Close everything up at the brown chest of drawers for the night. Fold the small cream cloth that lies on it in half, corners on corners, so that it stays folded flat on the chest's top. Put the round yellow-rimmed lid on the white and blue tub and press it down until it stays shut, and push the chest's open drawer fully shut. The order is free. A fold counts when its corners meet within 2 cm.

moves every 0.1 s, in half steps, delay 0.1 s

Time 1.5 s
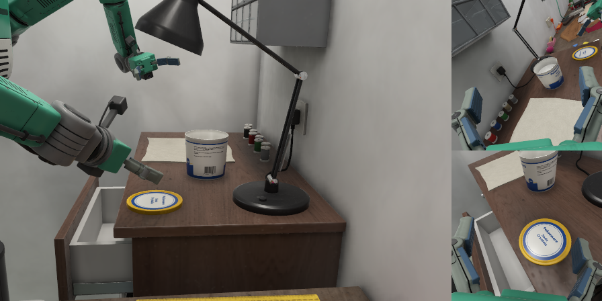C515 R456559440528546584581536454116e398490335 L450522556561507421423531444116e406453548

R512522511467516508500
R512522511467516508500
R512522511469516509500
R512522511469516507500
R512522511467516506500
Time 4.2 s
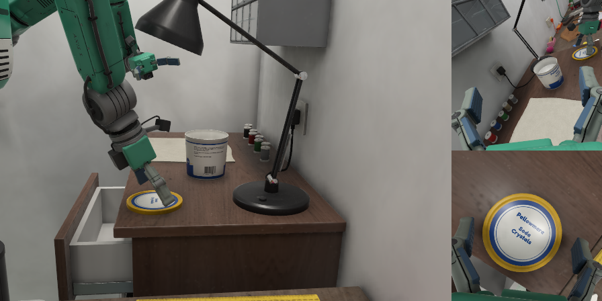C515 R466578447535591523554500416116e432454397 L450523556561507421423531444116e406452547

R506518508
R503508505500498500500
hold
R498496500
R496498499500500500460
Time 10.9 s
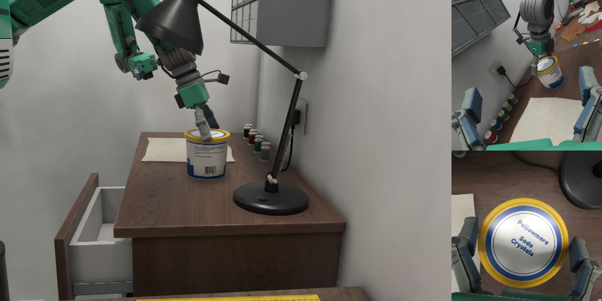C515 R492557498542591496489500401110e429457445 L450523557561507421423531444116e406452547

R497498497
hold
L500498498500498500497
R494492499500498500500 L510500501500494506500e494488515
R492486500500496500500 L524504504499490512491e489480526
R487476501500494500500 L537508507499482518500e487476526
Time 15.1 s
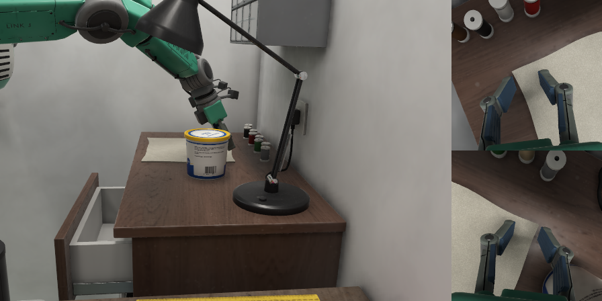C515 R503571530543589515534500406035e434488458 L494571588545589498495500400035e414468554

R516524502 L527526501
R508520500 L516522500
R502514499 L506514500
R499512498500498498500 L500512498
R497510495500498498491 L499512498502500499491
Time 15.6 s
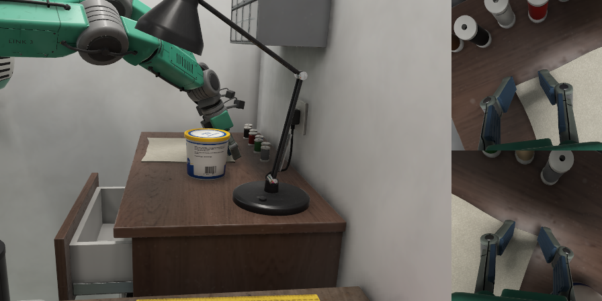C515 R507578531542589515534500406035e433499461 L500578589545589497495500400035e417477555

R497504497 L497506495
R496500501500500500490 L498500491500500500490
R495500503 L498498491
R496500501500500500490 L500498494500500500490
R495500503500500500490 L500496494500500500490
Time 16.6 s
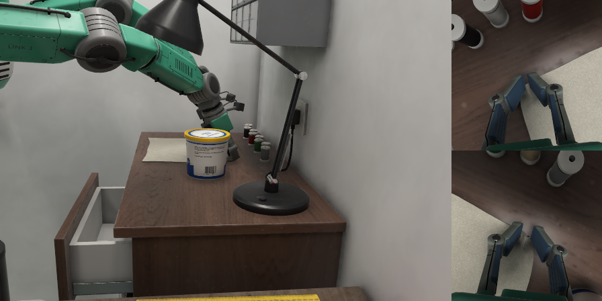C515 R507580533543589516534500406015e432502463 L501580587545589498495500400006e417479554

R497498497
R495496497 L497494497
R488484497500502498500 L490484498500500498500
R483472496 L484470496501500496500
R477460494501504496500 L478458497501500496500
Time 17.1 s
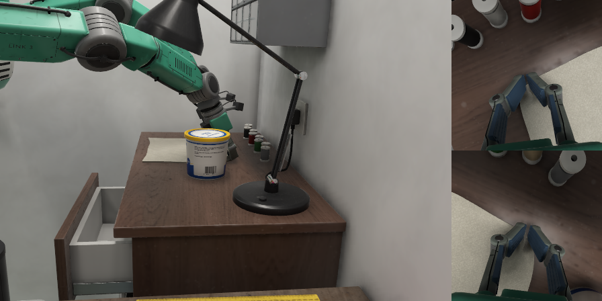C515 R507579534543589515534500406006e432500463 L500579586545589498495500400004e417477554

R475456492501504496500 L476456496
R479460493501504496500 L479462495499500498500
R483468494 L483470496
R488480497 L488480499500500498500
R495490497
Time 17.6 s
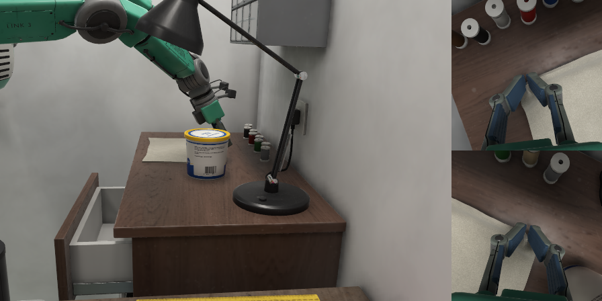C515 R502570533546588515531500405006e433487461 L495570586548588498495500400004e413466553

hold
L499498498
hold
hold
R483486496501504496500 L484486496500500498500
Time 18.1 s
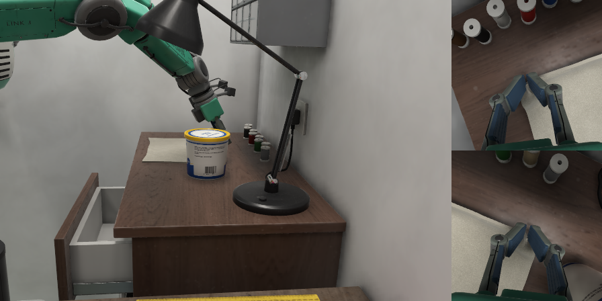C515 R501569533546588515531500405006e433486460 L495569586548588498495500400004e413466553

R467476494503508495500e495466497 L467476494499500496500
R446464493504510493500e494452490 L444464494498500491500e471440540
R431462489502514490500e493448488 L428462490499502489500e460428560
R422468489501516488500e490454491 L420468488499502489500e461436548
R422478489501516488500e491468496 L419482486499504489500
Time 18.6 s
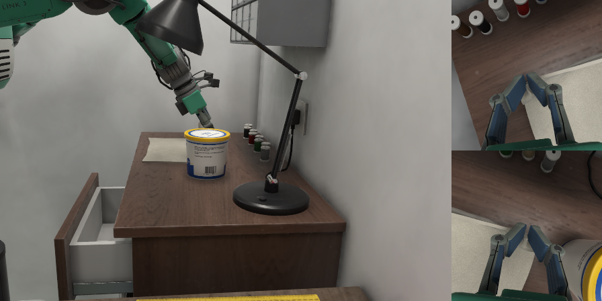C515 R489563531553584512523500403006e430474458 L483563584554584497495500400004e406452561

R420490488503516488500e494484499 L417492485499504489500
R419498486503518488500e498498500 L417498485499502487500e495494447
R417508485501518488500e503514505 L417506487500500485500e500500469
R419516488501516488500e508530510 L418516490499500487500e507512481
R424528491501516488500e511548513 L424528491499502487500e517528482
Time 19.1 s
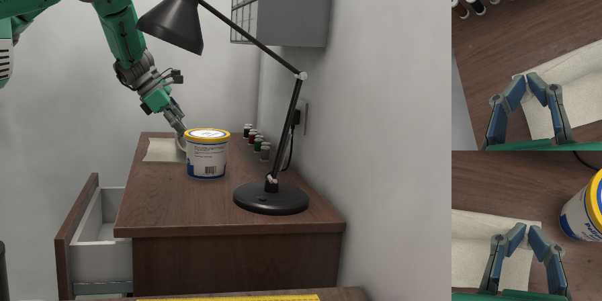C515 R468562528563577505508500400005e429468457 L461562581564577496493500400004e401446552

R432534493499516487500e513562516 L432534491499502489500e526540486
R444536494498512491500e513566514 L446536493500500492500e529542493
R460534494500508494500e513562507 L460532494500500494500
R471532493501506496500e512560503 L470530495
R477528494501504496540e511554499 L476526496501500496540
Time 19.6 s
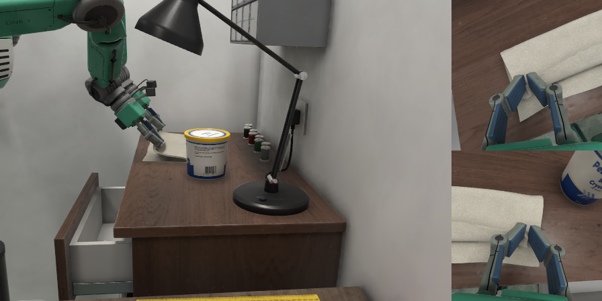C515 R453572527570571498497501400005e432482460 L446572580570572495493500400004e407454548

R484518496499502498540e506540501 L483518496501500496540
R492506498500500498540e505522497 L491508496500500500540
R497498497500500500540e503508497 L497498497500500500540
R499498498500500500538 L499496498500500500540
L499496498500500500527
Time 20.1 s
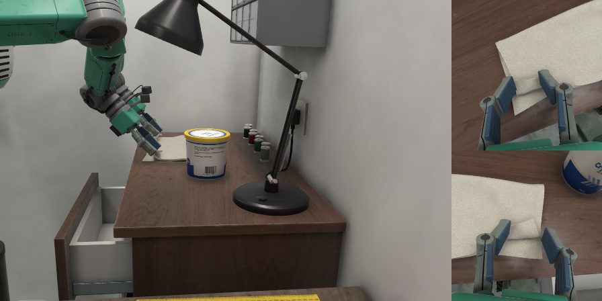C515 R451575526571571497496500400046e433490460 L444575579571571495493500400044e410459548

hold
R499496498
hold
hold
hold
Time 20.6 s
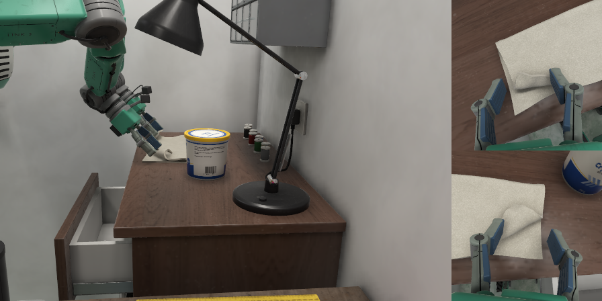C515 R451575526571571497496500400062e433490460 L444575579571571495493500400062e409459548

R495488497499500504500 L497490497501500502500
R489474495500498508503 L493480496500500508500
R479458493500494515500 L486466497500500515500e473450510
R468448490500492523510 L480454497501500519509e456426528
R454444484499490527500 L474446498502502523500e442416533
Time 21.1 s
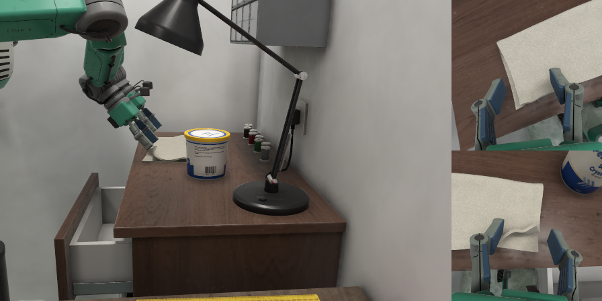C515 R448569526565576499499500400064e434487457 L442571579565576495493500400062e406453548

R445446480499490529506 L471442501503502528515e433414535
R440452477499490529500 L470444503503500528500
R442458475499492529500 L472448503502500525509
R452466480500492523500 L477460502501500521500
R464474487500494516500 L485470502500500515500
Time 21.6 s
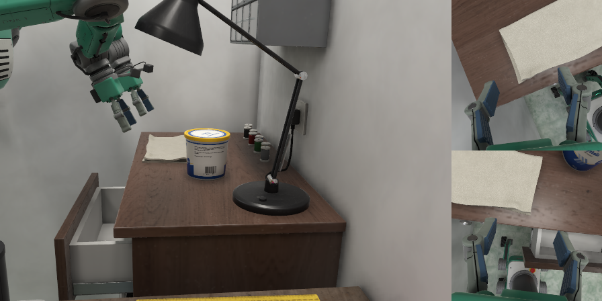C515 R434557520544590503508500400078e438478445 L435557580546589496492500400080e389432557

R479484493499498510500 L491482502500500508500
R491494494499500504503
R497498495500500502500
hold
hold
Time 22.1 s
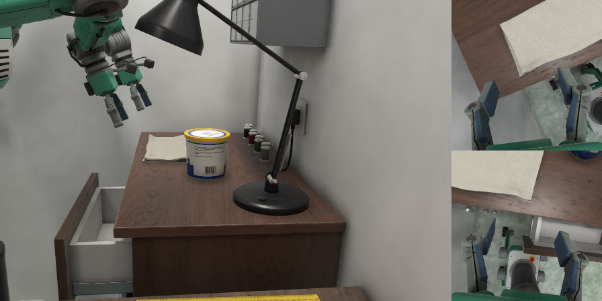C515 R430555519538592504510500400081e439477442 L433555581542591496492500400080e382427566

L497496497
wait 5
R498498500
hold
hold
R500498494502500500492
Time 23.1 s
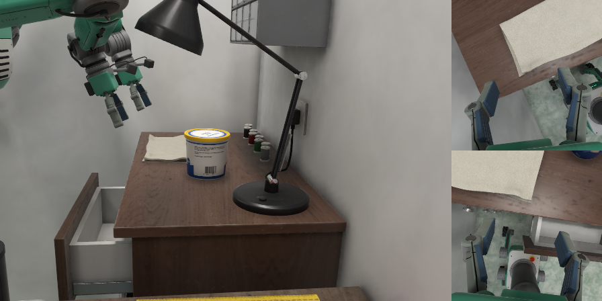C515 R430555519538592504510500400081e439477442 L433554581542591496492499400080e381427566

R494500476503496503500
R487502453506490508479
R481506427513486516500
R475510409515482520464
R471514402517478523500
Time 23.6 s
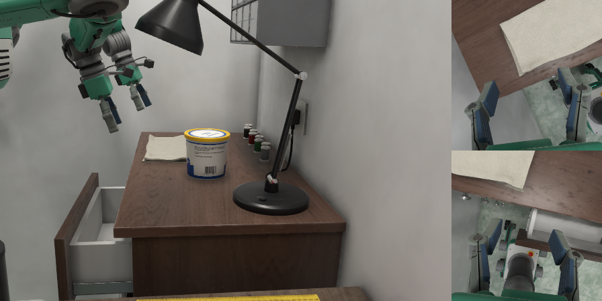C515 R427556508530595513517508402053e442478430 L433555581542591496492499400080e381427566

R464522404515478522484
R457538417509482515500
R449552433500488506482
R441566454494492499500e507546498
R438576468488496491485e514558536
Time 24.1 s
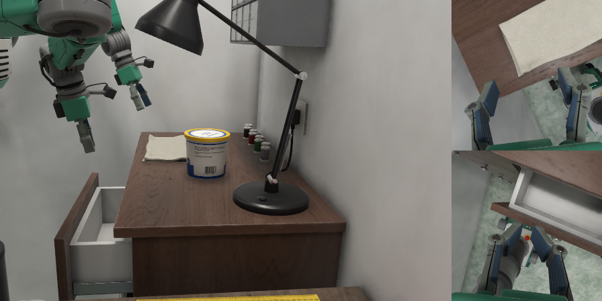C515 R417566486515596524531519407013e444486402 L433554580542591496492500400080e381427567

R443586480486496488500e511566565
R454590486486496488500 Le500504506
R479594493486498488500
R511592499487498486500
R541570502494498482500
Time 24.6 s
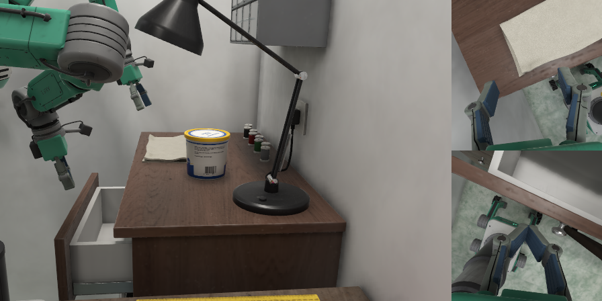C515 R407591482524596513535504406000e446504416 L433554581542591496492499400080e381426567

R559538504501498478500
R568512507508500475500
R582504508509500473500
R586500509509500473500
R584498511510500476500
